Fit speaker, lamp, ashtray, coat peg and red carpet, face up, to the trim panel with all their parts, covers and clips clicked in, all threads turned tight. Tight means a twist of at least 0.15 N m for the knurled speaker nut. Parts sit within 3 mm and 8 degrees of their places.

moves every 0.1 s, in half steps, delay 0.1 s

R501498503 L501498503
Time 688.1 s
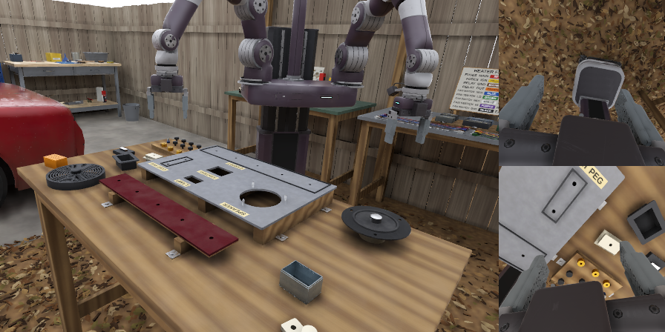C520 R438557509500600500401500485094e473447538 L621563484500600501401500485094e613451526

R501492503 L501494503
R501480503e500482500 L501480503e500482500
R501462503e500464500 L501464503e500464500
R501450503e502454501 L502450501e500454500
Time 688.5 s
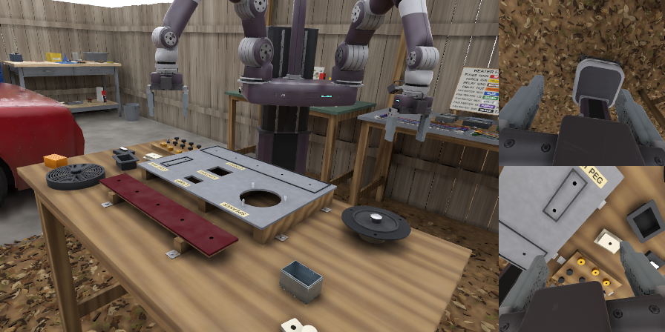C520 R438553509500600500401500485094e473443538 L621559484500600501401500485094e612447526

R501446503e504452501 L501446503e499452504
R502450501e502454501 L501450503e500454504
R502456501e500458500 L501456503e500458500
R501460503e498460499 L502460501e501460498
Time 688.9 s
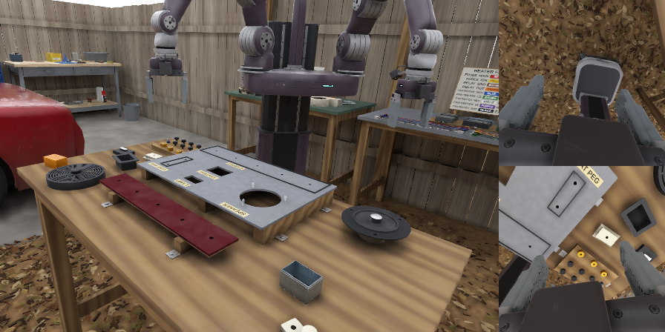C520 R438543509500600500401500485094e474433538 L621548484500600501401500485094e612437527

R501468503e495464496 L502470501e502466494
Re495480496 L501486503e502480494
hold
hold
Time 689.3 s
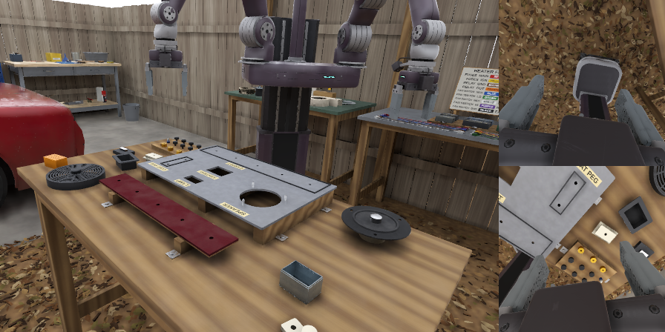C520 R438539509500600500401500485094e473429538 L621545484500600501401500485094e613433526

hold
hold
hold
B503500495
B507501485
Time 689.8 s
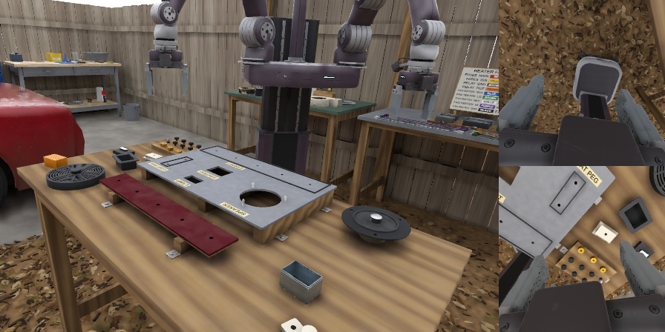C520 R438539510500600500401500486094e473429538 L621545484500600501401500486094e612433525

B512501474
B518501465
B523501455
B527502446
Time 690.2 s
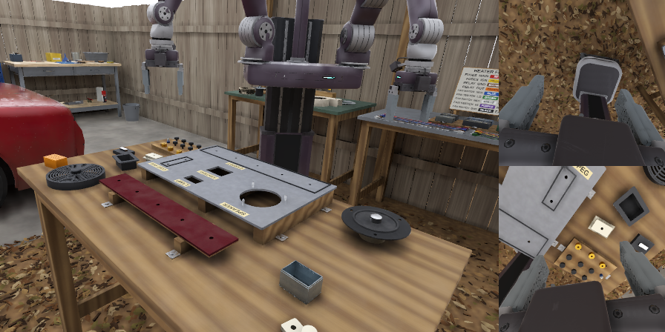C520 R432539515500600500400500495094e470429539 L612545471500600501400500495094e607433513

B531502438
L502498501 B534502432
B537501425
B539501422
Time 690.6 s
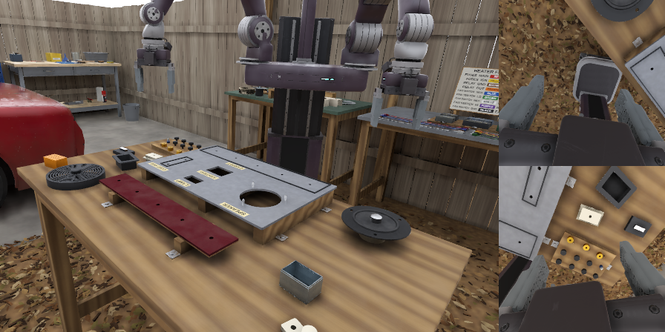C520 R423539526500600500401500515094e464429542 L590545447500600501401500515094e594433489

B540501419
B541501418
B541501417
B540502420
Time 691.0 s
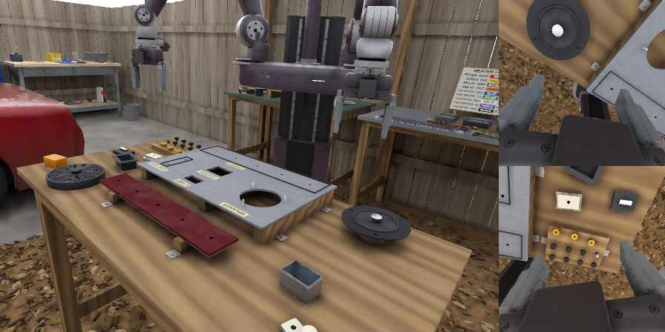C520 R413539541500600500408500538094e458429548 L557545425500600501408500538094e571433465

B538502423
B536501427
B533501434
B530501440
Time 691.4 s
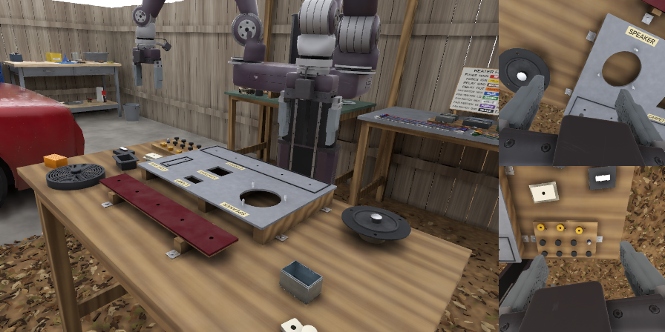C520 R409539557500600500418500557094e454429554 L525545412501600501418500557094e547432449

B526502448
B521502458
B516501467
B510500478
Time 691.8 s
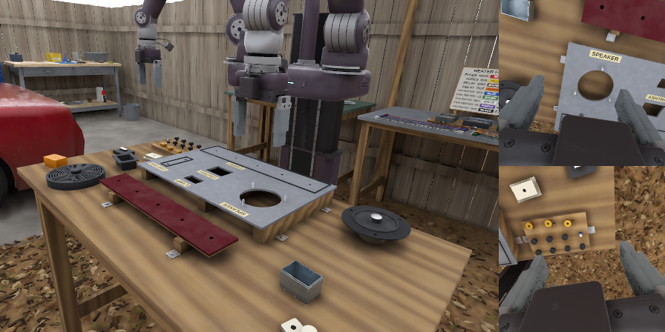C520 R408539567500600500426500567094e453429558 L504545408501600501426500567094e531432442

B505500489
hold
hold
hold
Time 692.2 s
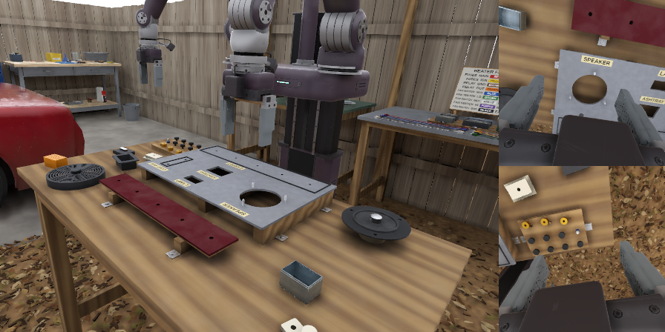C520 R408539569500600500428500569094e452429558 L501545409501600500428500569094e528432441

hold
hold
hold
hold
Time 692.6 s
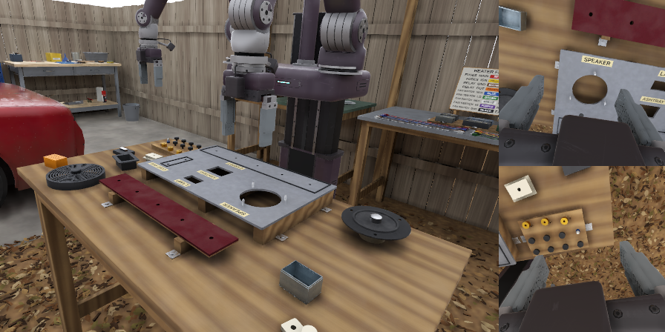C520 R408539568500600500427500569094e452429558 L500545408501600501428500569094e528433441

hold
L525508503499502502460
L546520503499504502460
L571532505500506500472
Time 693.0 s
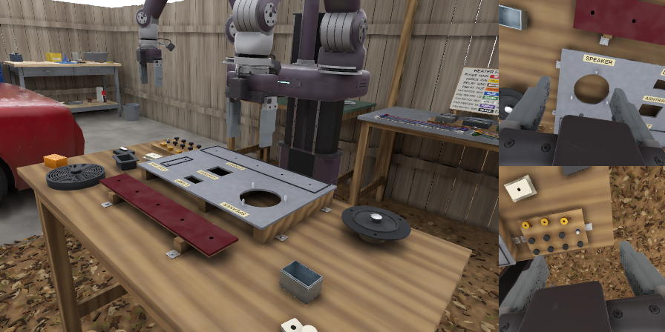C520 R408539569500600500427500569094e452429558 L505547409500600500429500570054e530432440

L588538505500508500500
L596544508500508500500
L600546509498510499500
L600544507498510499500
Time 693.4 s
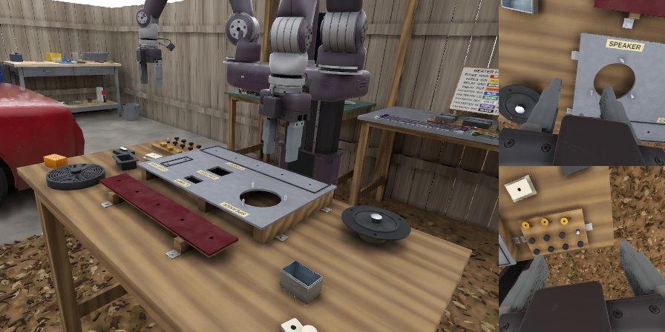C520 R408539568500600500428500569094e452429558 L524556410500600500433499574052e538435435

L600544507500508500500
L600546507501508498500
L600546507499510497500
L600546509499510497500
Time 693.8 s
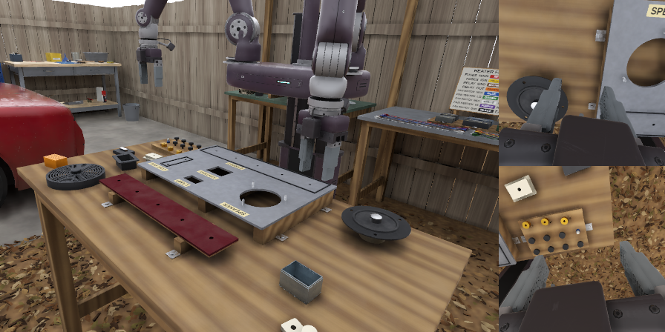C520 R408539568500600500427500569094e452429558 L544566412500600501438499579052e549441427

Re500498500 L600544509498508499500e571538479
L600544507500508500500
L598544507500510500500
L595544505500510500500
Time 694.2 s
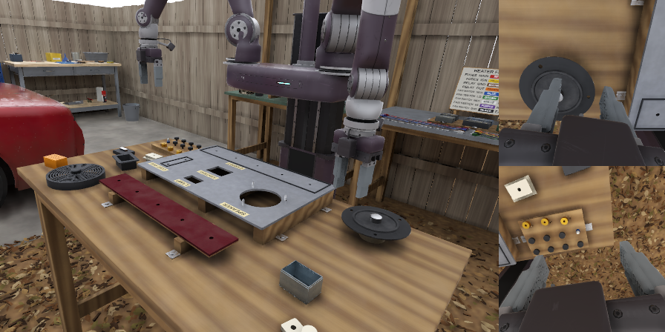C520 R408539568500600500427500569094e452429558 L565576414500600501444499583052e565449421

L587542502498508499500
L566538502
L540530501499504497500
L519516497501502498500
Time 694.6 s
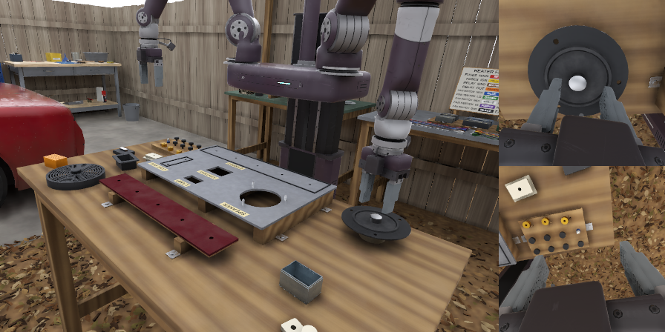C520 R408539568500600500428500569094e452429558 L578585415500600500447500585052e577458423

Le495512539
Le492506536
Le492504536
Le493506534
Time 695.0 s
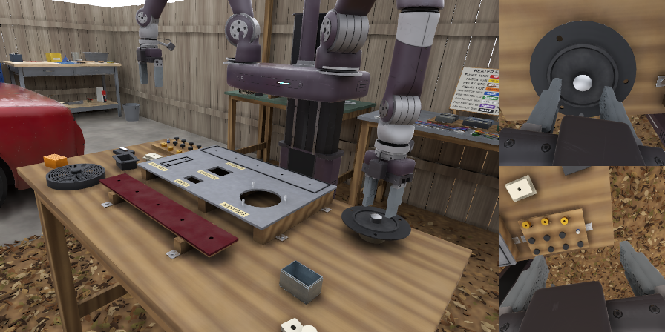C520 R408539568500600500427500569094e452429558 L579585415500600500447500585052e577459423

Le494506532
L502498501
Le494504532
L502498501
Le494504532
Le494506532
Le494506532
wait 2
L496508500
